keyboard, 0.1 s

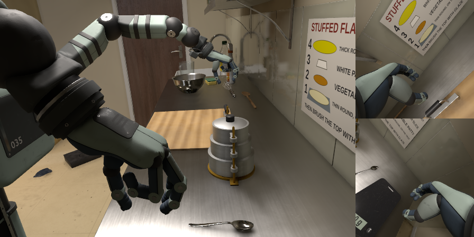R -53 185 240, 0 100 0, 100 0 -9, 34, tips 12 16 105, 20 62 105, 6 63 105, -8 34 55. L 163 205 930, 15 99 -2, -98 15 9, 40, tips 12 -13 104, 20 -66 105, 6 -66 105, -8 -34 55. Base. Camera 418, -3 35 94, 100 9 0

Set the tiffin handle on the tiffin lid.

R> x1 L> d2 f12 w16
